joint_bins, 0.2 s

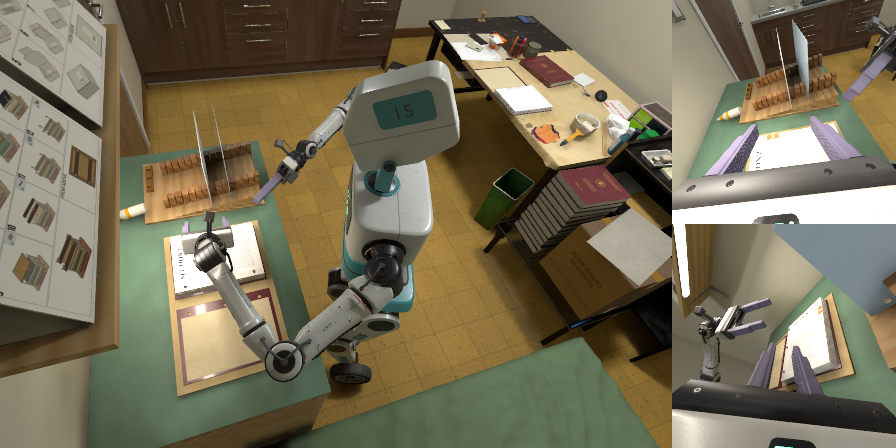R joints 55 79 -79 133 -85 0 40, 437 -104 163, 55 81 -22, 20 -39 -90, 30. L joints 71 45 -61 98 -83 54 -27, 565 48 204, 33 -76 -56, -93 -35 -6, 96. Torso joints 374. Base. Camera 243 692 1151, -6 -59 -80, -99 -5 12

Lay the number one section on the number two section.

121 128 171 131 171 174 84 60 134 107 125 116 122 124 138 175 129 128 128 128
